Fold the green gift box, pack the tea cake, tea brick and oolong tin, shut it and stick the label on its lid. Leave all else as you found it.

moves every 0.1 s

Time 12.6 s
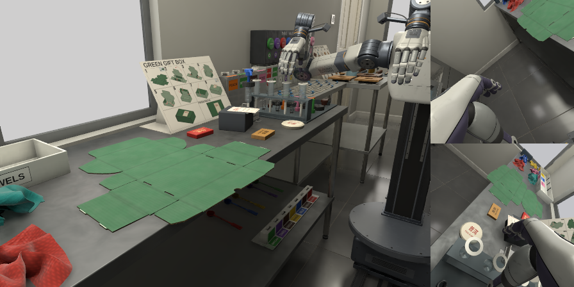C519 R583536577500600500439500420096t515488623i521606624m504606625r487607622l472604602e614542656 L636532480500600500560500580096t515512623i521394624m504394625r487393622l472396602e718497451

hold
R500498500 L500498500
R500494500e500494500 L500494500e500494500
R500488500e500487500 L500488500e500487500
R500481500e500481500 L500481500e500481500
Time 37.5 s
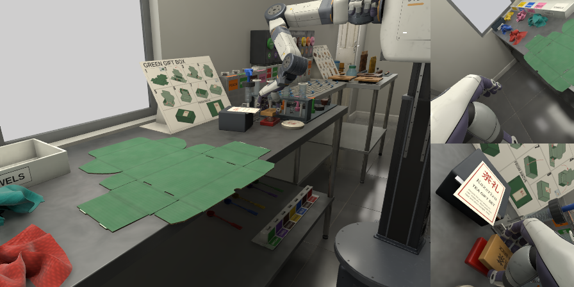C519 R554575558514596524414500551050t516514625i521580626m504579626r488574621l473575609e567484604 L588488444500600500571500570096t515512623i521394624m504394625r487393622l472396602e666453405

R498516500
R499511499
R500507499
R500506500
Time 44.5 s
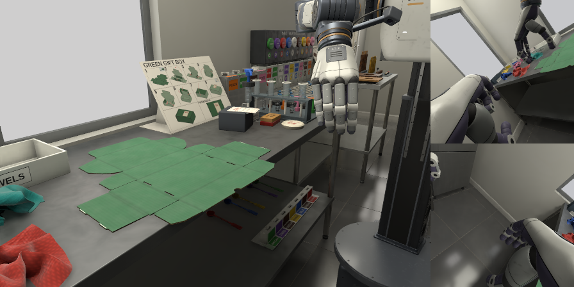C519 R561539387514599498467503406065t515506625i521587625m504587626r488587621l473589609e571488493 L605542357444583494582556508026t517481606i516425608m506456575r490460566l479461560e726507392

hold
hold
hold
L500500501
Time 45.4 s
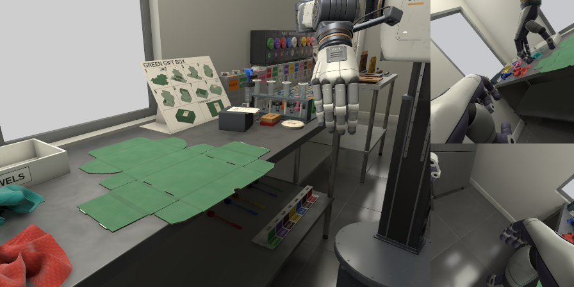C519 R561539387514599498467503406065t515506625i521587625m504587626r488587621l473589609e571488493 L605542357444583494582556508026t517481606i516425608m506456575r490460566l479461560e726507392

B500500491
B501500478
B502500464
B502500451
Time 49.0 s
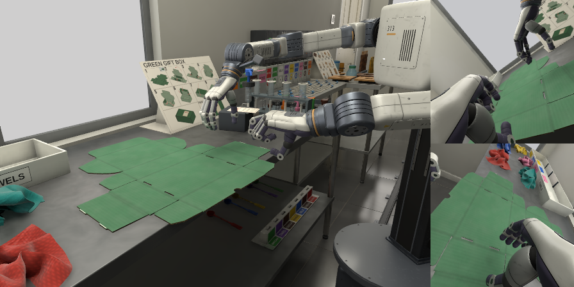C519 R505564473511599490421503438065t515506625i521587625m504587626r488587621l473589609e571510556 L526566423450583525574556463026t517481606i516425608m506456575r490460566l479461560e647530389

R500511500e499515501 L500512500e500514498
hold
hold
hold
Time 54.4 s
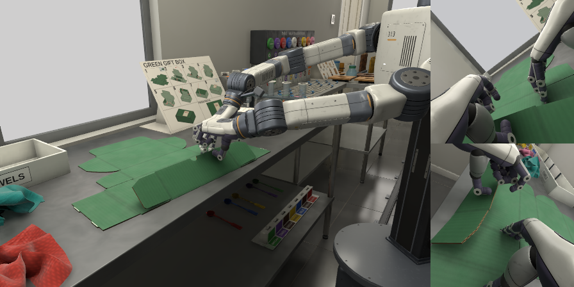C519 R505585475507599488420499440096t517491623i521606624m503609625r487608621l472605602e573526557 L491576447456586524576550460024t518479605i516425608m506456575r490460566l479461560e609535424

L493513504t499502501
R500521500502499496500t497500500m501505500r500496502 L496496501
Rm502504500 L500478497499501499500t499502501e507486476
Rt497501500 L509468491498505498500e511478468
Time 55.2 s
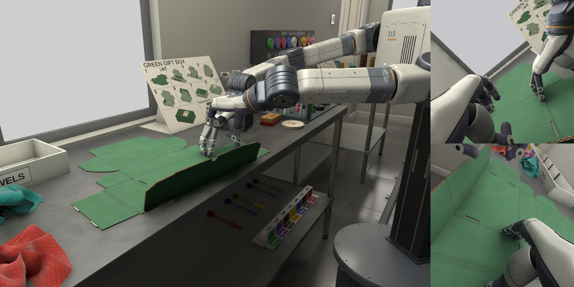C519 R505585475506599488419498441096t517491623i521606624m503608625r489606622l472605602e573525557 L503560440467591523572541444026t516482606i516425608m506456575r490460566l479461560e614524410

L529492478494516491500
Rr498499501 L519497484496511494500
Rm502502500r497499501 L505501493499505497500
Rt495502500 L497505498
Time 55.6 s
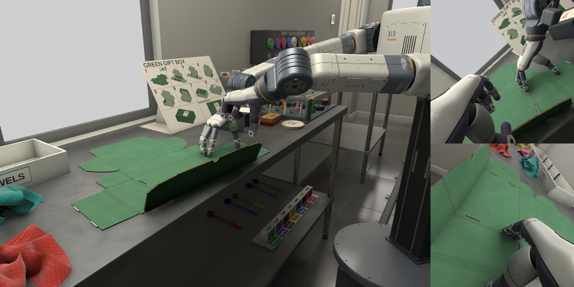C519 R505585475506599488419498441096t516490623i521606624m503608625r488606622l472605602e573525557 L513556435477595522566532432026t516482606i516425608m506456575r490460566l479461560e617521406

Rt495502500
Rm502501500r497500500
hold
Rm503501500 L496505499500500499500
Rt495503500m503500500 L495506499
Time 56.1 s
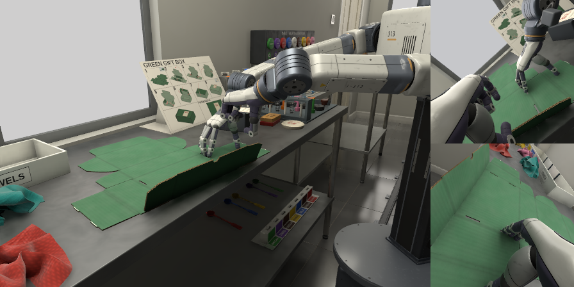C519 R505585475506599488419498441096t516490623i521606624m503608625r488606622l472605602e573525557 L513557435478595522566531432026t516482606i516425608m506456575r490460566l479461560e617521406

hold
Rt494503500r496501501
Rm502499501 L495505498
hold
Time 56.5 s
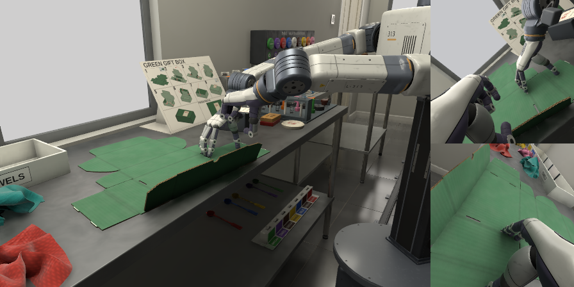C519 R505585475506599489419498441096t515491623i521606624m505608625r487606622l472605602e573525557 L512557435478595522566531432026t516482606i516425608m506456575r490460566l479461560e616521406

hold
Rt496502500m500498501
Rr498502500
Rm499498501
Rm499498500
hold
L495507499500497500500
Rt497502500m499497501r499503499 L494512500501491500500
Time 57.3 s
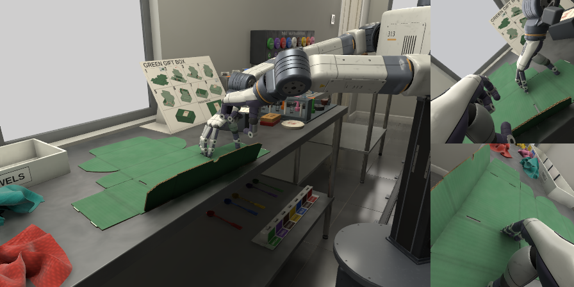C519 R505585475506599489420498441096t515490623i521606624m505607625r487606622l472605602e573525557 L512557435477595522567531432026t516482606i516425608m506456575r490460566l479461560e617521406

L494517501502486501500e513506487
L493519502502484502500e513505487
L493521502502484502500e512503489
Rr499504500 L493524503502484502500e509502492
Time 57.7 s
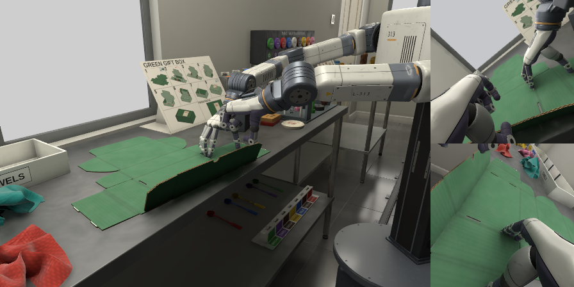C519 R505585475506599489420498440096t515490623i521606624m505608625r487606621l472605602e573525557 L511563435471594519578535448026t516482606i516425608m506456575r490460566l479461560e622523401

Rm499496501 L494528503502487502500e507504495
Rm498496501r500503500 L494533503502492501500e502509501
L489529505501496500500e496510508
L480513511501498501500
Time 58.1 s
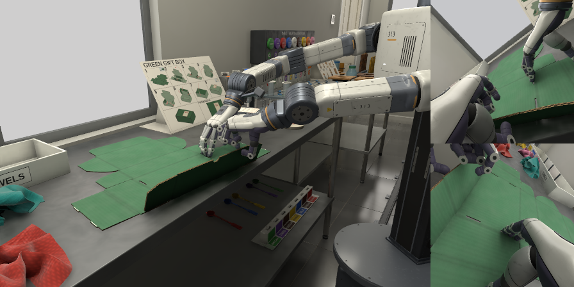C519 R505585475506599489420498441096t515490623i521606624m504607625r487607622l472605602e573525557 L509573437466593517584537460026t516482606i516425608m506456575r490460566l479461560e623526402

Rt498502500m498495501 L475499516501499502500
L473496517502500504500
L473500517503500506500t500499500
Rr500504499 L474506516504500508500
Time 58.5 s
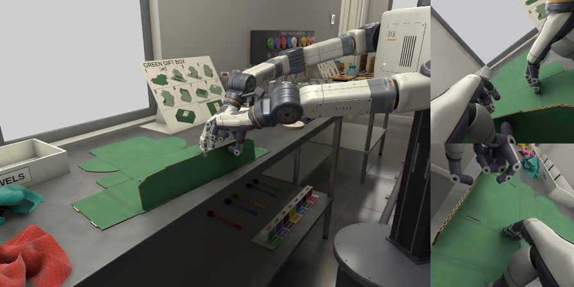C519 R505585475506599489420498440096t515490623i521606624m504607625r487607622l472605602e573525557 L500571444461590519581543462027t516482606i516425608m506456575r490460566l479461560e616529409

Rt498503500 L475511515504500509500
L477517514504500508500
Rm498495501r501504499 L479520512504500507500t500499500
L483522510503500506500
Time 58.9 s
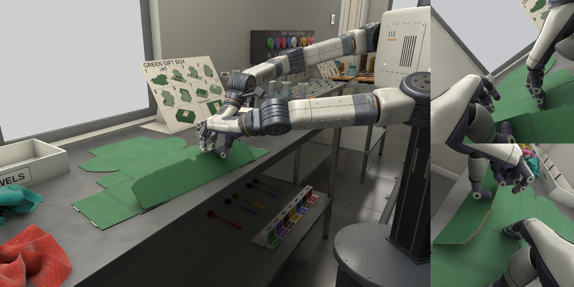C519 R505585475506599489420498440096t515491622i521606624m503608625r487609621l472605602e573525557 L492574450451584524576555464026t517481606i516425608m506456575r490460566l479461560e612538420

Rm499494502r501500500 L488524508502500504500
R501521502r500498501 L492521506
Rm502492503r500497501 L495509503
Rr500497501 L498491499t499502502
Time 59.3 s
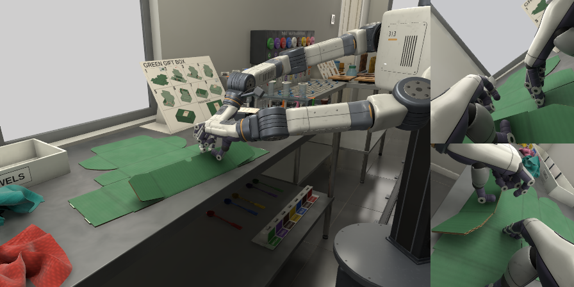C519 R505585475507599489420499441096t515492622i521606624m501609624r488610621l472605602e573526556 L491576451448582525574558465024t516479605i516425608m506456575r490460566l479461560e612541424

Rm503491503r500496501 L504475495500502499500t500503502e508483472
Rm503492503 L512466489498506497500e510475467
Rm503492503 L520472484496511494500e510475470
Rr498497501 L522482482495514493500
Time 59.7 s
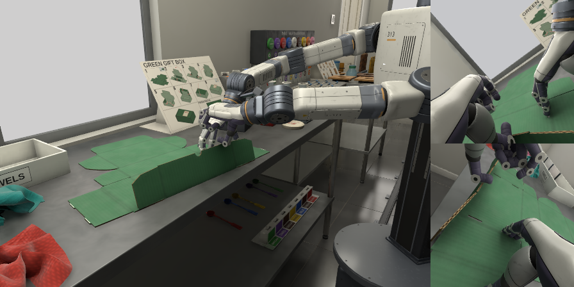C519 R504585475506599488420498441096t516490622i521606624m502607625r489608621l472605602e573525557 L496564448453584526573554458027t516482607i516425608m506456575r490460566l479461560e615533413

Rm503492503 L522490483494515492500
L522493484494515491500
Rm503492503r497497501 L522493484494515490500
Rm503492503 L522493483494515490500t500499499
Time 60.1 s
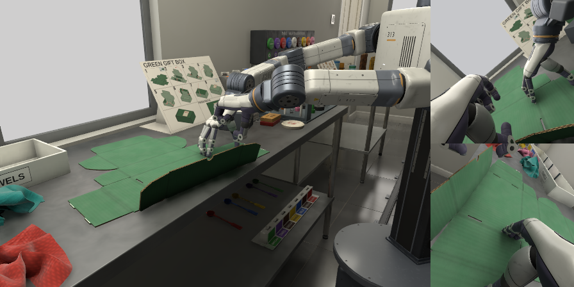C519 R504585475506599488419498441096t516490622i521606624m503607625r488608621l472605602e573526557 L507559441468591527567541439027t516482607i516425608m506456575r490460566l479461560e617527407

Rm504492503 L517495486495512492500
L507499492
Rr498497501
Rr498496501 L496504499500501499500
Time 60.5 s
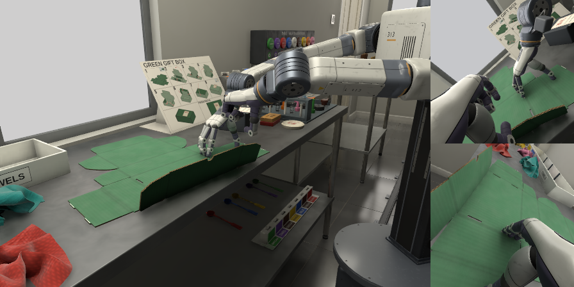C519 R504585475506599488419498441096t516490622i521606624m504606625r488607621l472605602e573526557 L513557438477594525563534430026t516481606i516425608m506456575r490460566l479461560e617523406

hold
hold
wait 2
Rm503493503 L497503499
hold
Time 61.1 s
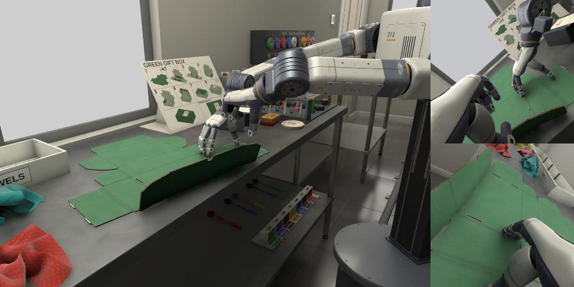C519 R504585475506599488419498441096t517489622i521606624m504606625r487607621l472605602e573526557 L513557438478594526562534430026t516481606i516425608m506456575r490460566l479461560e617523407

L497503499
Rt496504501
Rm502493503
hold
hold
hold
hold
Rm502494502
hold
hold
Rr500498501
hold
Rm502495502
hold
Rm501495502
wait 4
Rr500498501
hold
Rr501498501
hold
Rm501495501r501498500
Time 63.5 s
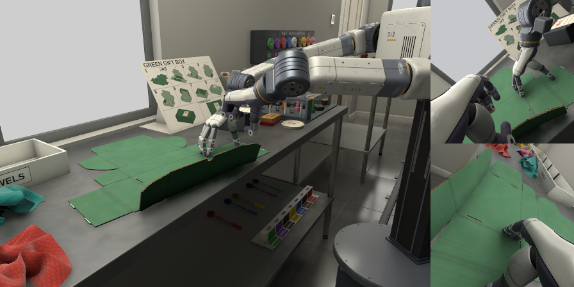C519 R504585475506599488419498441096t517490623i521606624m504606625r487607622l472605602e573526557 L513557438478594526562534430026t516481606i516425608m506456575r490460566l479461560e617523406

hold
hold
Rm500495502r501498501
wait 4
Rm500495502 Lt500500501i500499501
Lt501504507i500494509m499500509r500501504l500501500
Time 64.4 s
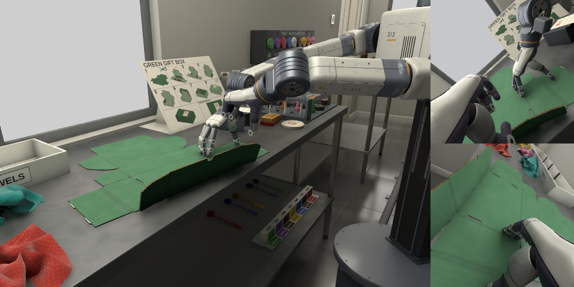C519 R504585475506599488419498441096t516490623i521606624m504607625r487607621l472605602e573525557 L513557438478594526562534430026t516482607i516424609m506457575r490460566l479461560e617523406

Lt503513515i501483516m498492529r499499523l501503512
Lt499523515i502478514m498464545r498475549l499492536
Lt497525509i505479506m498442538r498448550l495461546
Rr502498501 Lt500517502m500449519r499439528l491439529
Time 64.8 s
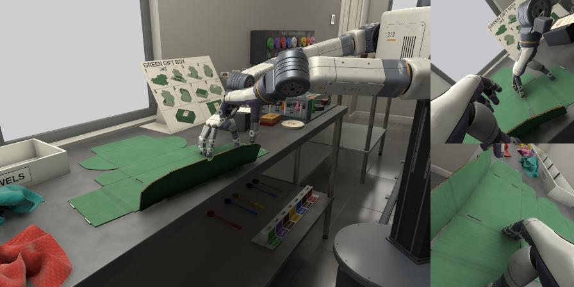C519 R504585475506599488419498441096t516490623i521606624m504607625r487607621l472605602e573525557 L513557438478594526562534430088t515507624i520397625m504412625r488424622l475438607e617523406

Lt499508499i503495499m500473503r499458505l494450507
Lm500490499r500481498l499474494
Lr500493499l501489494
Rr502497501
Rm500495503 Lt500490502i500510502m500505500r500504500l500506503
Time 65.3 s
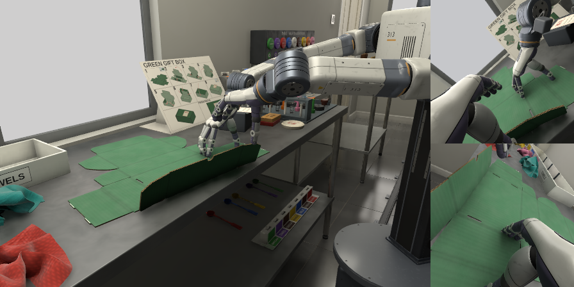C519 R504585475506599488419498441096t516490623i521606624m504607625r487607621l472605602e573525557 L513557438478594526562534430096t515512623i521394624m504394625r488393622l473400604e617523406

L496506498m500505500l499505503
L496508498499500499500t500491501m500505500l499505502
L496509498499501498500t500495500i500504500m500505500r500504500l500504502
Rr501498501 L495509498499501498500t500497500m500505500r500504500l500505502
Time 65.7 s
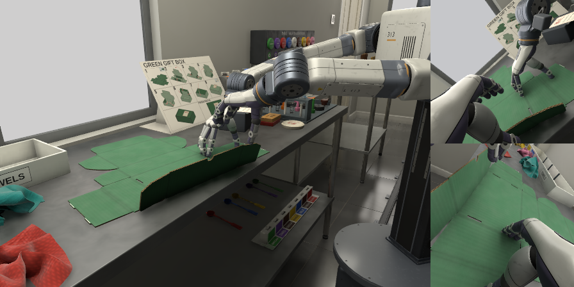C519 R504585475506599488419498441096t516490623i521606624m504606625r488606622l472605602e573526557 L513558438479594525562533429083t515501625i521405626m504401625r488399622l472407608e616523407

L495509498t500496500i500503500m500505500r500504500l500509501
Rr500498501 L496509499499500499500t500495500i500503500m500505500r500504500l500506501
Rm501495502 L496509499498501498500i500503500m500505500r500504500l500504500
L495509498t500496500i500503500m500505500r500504500l500504500
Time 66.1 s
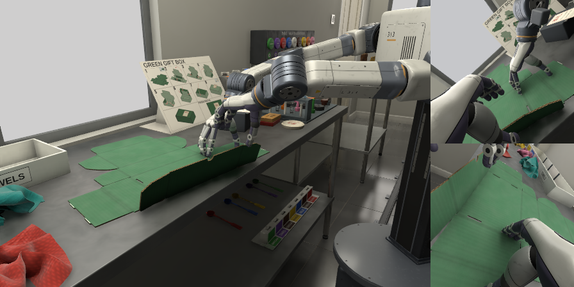C519 R504585475506599488419498441096t516490623i521606624m504606626r488606622l472605602e573526557 L513560438480595523562531428073t515496625i521409626m504407625r488405622l472415609e615523408

L495509498t500496500i500503500m500505500r500504500
L496509498499500499500t500496500i500503500m500505500r500504500l500504500
Rr499499500 L496509498499501498500t500496500i500503500m500505500r500504500l500504500
L495509498499501498500t500496500i500503500m500505500r500504500l500504500
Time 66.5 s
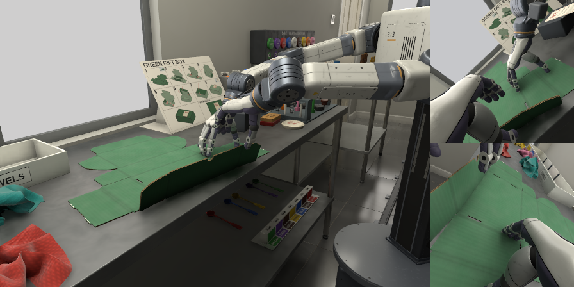C519 R504585475506599488419498441096t516490623i521606624m504606626r488606622l472605602e573526557 L513563437482596522562528427063t515491625i521412626m504414625r488410622l472421609e614524410

L495508499t500496500i500503500m500505500r500504500l500504500
L496508498499500499500t500496500i500503500m500505500r500504500l500504500
L496509498498501498500t500496500i500503500m500505500r500505500l500504500
Rm501495501r499499500 L496510498t500496500i500504500m500505500r500505500l500504500
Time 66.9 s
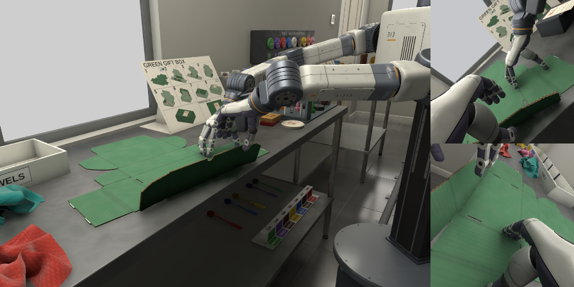C519 R504585475506599488419498441096t516490623i521606624m504606625r488607622l472605602e573526557 L513565437483596520562526426053t515486625i521416626m504420625r488415622l472426609e613524411

L495511500t500496500i500504500m500505500r500505500l500505500
R503518502 L495512500t500496500i500504500m500505500r500505500l500505500
R503507502e500497499 L495512501t500496500i500505500m500505500r500505500l500505500
R503496502m502495502r499498501e498491502 L495513501t500496500i500505500m500505500r500505500l500506500
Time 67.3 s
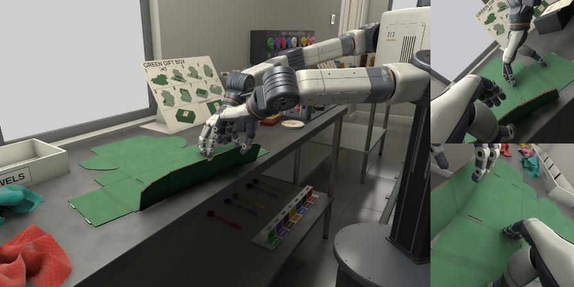C519 R504585475507599489420499441096t515491623i521606624m504607625r488607621l472605602e573525557 L512568437484597520561526425043t515482625i521422626m504426625r488422622l472432609e612525413

R503484501t498501500 L496512501t500496500i500506500m500505500r500505500l501506500
R503474501t501496500m501495502r499500500 L498510502t500496500i500506500m500505500r500505500l501506500
R503468501t502496500m499501500r500501500 L500508502t500495500i500507500m500505500r500506500l500506500
R505470502t502496500m499504499 L499509503t500495500i500507500m500505500r500505500l500506500
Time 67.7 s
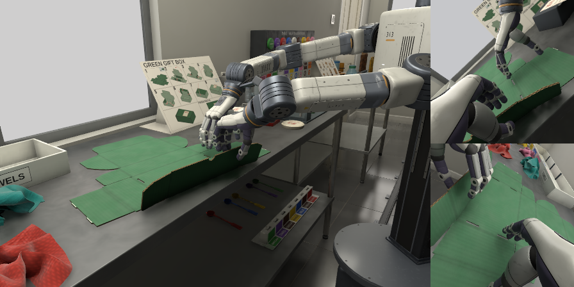C519 R505576476510599490420502440096t514489623i521606624m505603627r487606622l472605602e571520560 L511572438484597520562525425031t515477625i521429626m504433625r488428622l472440610e611526415

R510475504500499501500 L498510502t500495500i500507500m500505500r500506500l500506500
R514477507500500502500 L498511502t500495500i500507500m500505500r500506500l500505500
R520482509500500503500e497486530 L499510502t500495500i500507500m500505500r500506500
R524486510499500503500 L499509503t499495500i500507500m500505500r500506500
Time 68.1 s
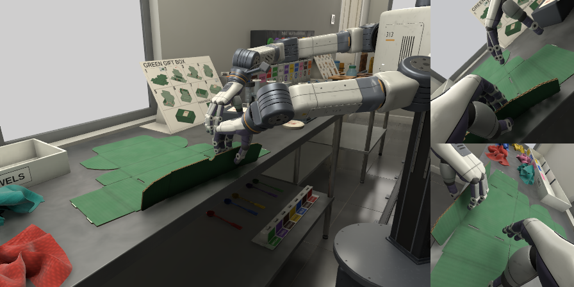C519 R511566478507599490420500440096t515487623i521606624m504606626r487606622l472605602e570514569 L510576439484597520561525425017t516471625i521438626m504439625r488436622l472447610e610528417

R526491511499500503500 L499509502t499494500i500507500m500505500r500506500
R526493511499500503500 L498509502t500494500i500507500m500505500r500506500
R526494511500499503500 L498506501498500499500t500494500i500507499m500505500r500506500
R527494512500499503500 L499502501497500498500t500494500m500505500r500506500
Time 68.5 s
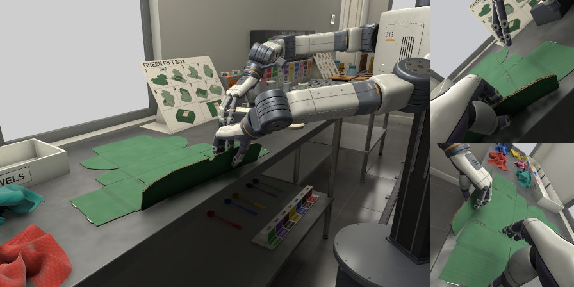C519 R521563483502599489420495440096t515487623i521606624m504606626r487606622l472605602e570512581 L509580439485597519562525425003t515464625i521447626m504446626r488443622l472447610e608529420

R527493512500500503500 L499499501497500498500t500497499m500501499r500508500l500502500
R526493512499500503500e503493521 L499499501497500497500t501487495i499508497m500502498r500508499l500504500
R526493511499500503500 L498499502497500497500t503477490i499514494m500504497
R526493511499499503500 L500499502497499498500t503472487i498517492m500506497r500504498e500494498
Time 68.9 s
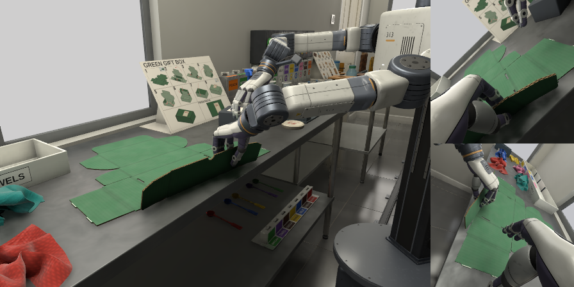C519 R532560488497599488421490440096t515487623i521606624m504606626r487606622l472605602e571510590 L509579440489598515562519424000t515462624i522448626m504448624r488451622l472451610e607527422

R525494510500500503500 L509499501498495499500r501505498
R524494510500500503500 L519500501499492499500
R525494509500500503500 L525501504500491500500
R526493510500499503500 L524499507501491500500
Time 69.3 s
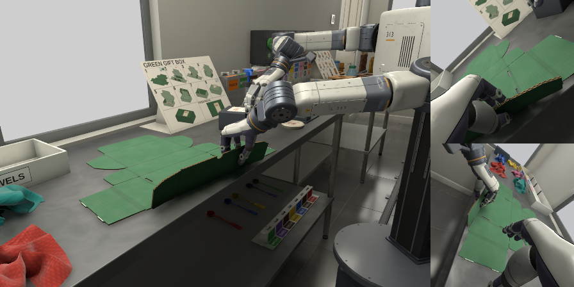C519 R542557492493599487421486440096t515487623i521606624m504606626r487606622l472605602e573509597 L515579440488599512569517430000t517462625i527450625m504450624r488450622l472451610e615527409

R526493512499499503500 L523500511501492500500r501506497
R526494512499500503500 L522500513500492500500e520492477
R526494511500500503500 L522500513500492499500
R527493511500500503500 L523499513501492499500i492516493
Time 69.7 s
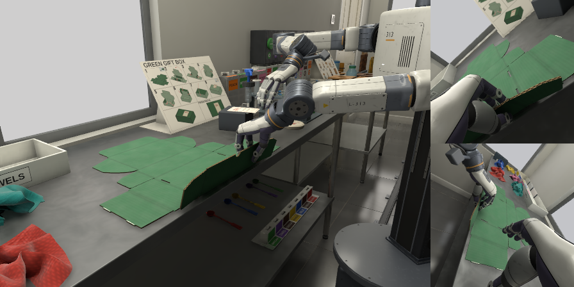C519 R552555497488598486422482440096t515487623i521606624m504606626r487606622l472605602e575509602 L524579445487599510577517439000t517463625i527451625m504450624r488451622l472451610e624525399

R526493511499500503500e505497511 L523500514501492499500
R526493512499500503500e504496510 L522500515500492500500
R526493512500500504500e503495509 L521499516500492500500
R526494511500500503500 L521501516500492499500e510496491
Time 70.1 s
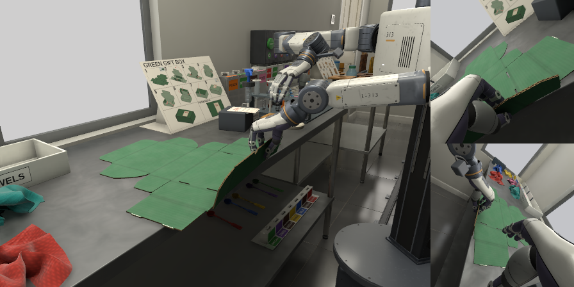C519 R563552502483597485423477440096t515487623i521606624m504606626r487606622l472605602e577508607 L533579451486599509583517447000t516462624i524449626m504449624r488451622l472451610e630522394

R517494506500499502500 L519498515501493500500e508494494
L519500515500494500500
L518502514500494499500
L515500513500494499500t501472487i496518491
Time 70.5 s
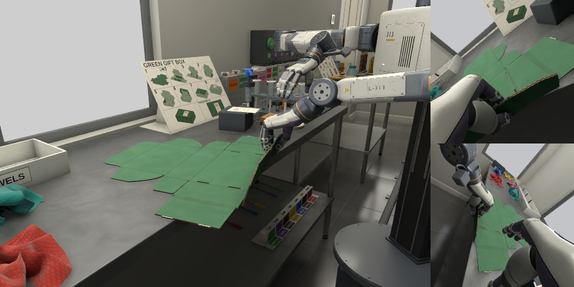C519 R567550503481597485424476439096t515487623i521606624m504606626r487606622l472605602e577507608 L541579457485599508588517455000t517462624i524449626m504450624r488451622l472451610e633521392

L514500512500494500500
R500500500 L514500511500495500500
L513500510500496500500i499516493r501506497
L510500508500497499500
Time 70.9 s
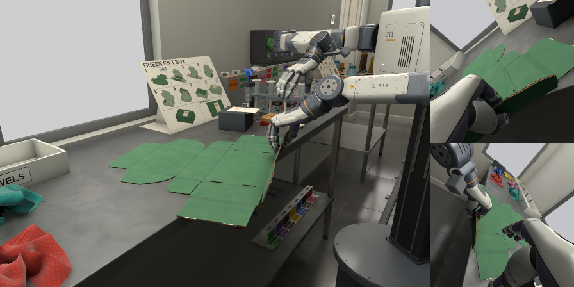C519 R567550503481597485424476439096t515487623i521606624m504606626r487606622l472605602e577507608 L546579462484599507591517462000t515462624i521449626m504450624r488452622l472451610e635524392

L506500505
L502500502500499500500t501472487i495519491m501503499
Li494519490
L500500500
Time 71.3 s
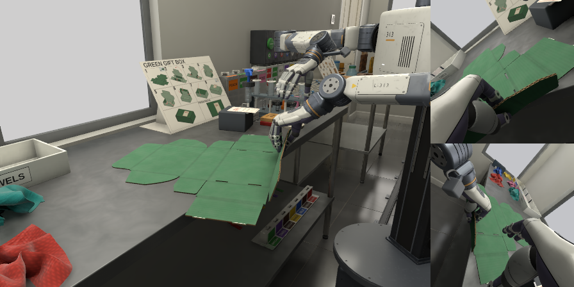C519 R567550503481597485424476439096t515487623i521606624m504606626r487606622l472605602e577507608 L548579463484599507592517463000t515462624i521449626m504450624r487452622l472451610e635525392

Li499516492
hold
hold
L501499501i500515493
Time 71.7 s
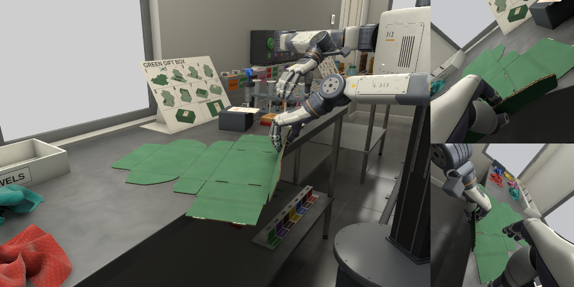C519 R567550503481597485424476439096t515487623i521606624m504606626r487606622l472605602e577507608 L548579463485599507591517463000t515462624i519449625m505449624r487452622l472451610e635525392

L503497501
L503497501i498517492
L502498500i494519491
hold
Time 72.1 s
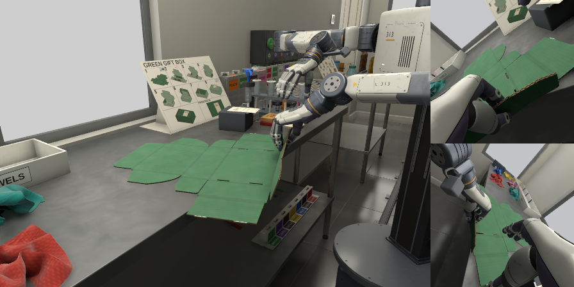C519 R567550503481597485424476439096t515487623i521606624m504606626r487606622l472605602e577507608 L549578463484599507591517463000t516462624i523449625m505450624r487452622l472451610e635524391

Li497518492
hold
Li499516492
R501500499 L500500499500499500500 B500500499
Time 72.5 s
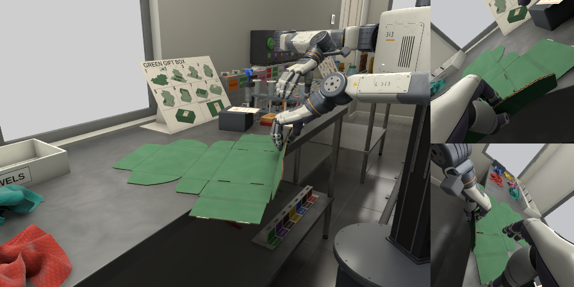C519 R567550503481597485424476439096t515487623i521606624m504606626r487606622l472605602e577507608 L549578463485599507591517463000t515462624i519449626m505450624r487452622l472451610e635524391

R501500497 L501500497 B500501497
R501500495500499500500 L503500494500498500500 B500501494
R501500493500498500500 L505500492500498500500 B501500492
R502500492500498500500 L505500491500498500500 B501500490
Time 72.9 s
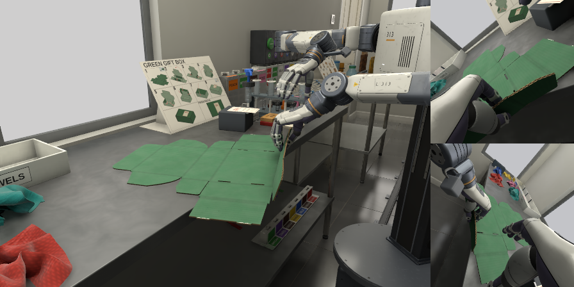C519 R567550503481597485424476439096t515487623i521606624m504606626r487606622l472605602e578507608 L549578463484599507592517464000t515462624i519449625m505449624r487452622l472451610e635524391

R502501491500497500500 L506500489500497500500 B500501487
R503500488500497500500 L508500485500496500500 B501501485
R504500486500496500500 L509499484500496500500 B501501483
R503500485500496500500 L508500483500496500500 B501502482
